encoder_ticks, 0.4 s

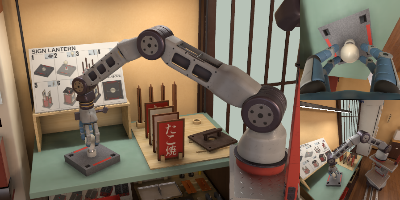R joints 15 58 68 0 54 -142, 927 -185 910, 0 0 -100, -60 80 0, 51, tips 18 -34 146, 18 34 146, -18 34 147, -18 -34 146. Torso joints 483. Base. Camera 371 1147 1621, 20 -91 -36, -98 -20 -3
2221,2710,2824,2048,2659,429,51,18,-34,146,18,34,146,-18,34,147,-18,-34,146,483,0,0,2048

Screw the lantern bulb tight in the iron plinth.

2221,2709,2827,2048,2657,424,48,18,-31,146,18,31,146,-18,30,147,-18,-30,146,483,0,0,2048
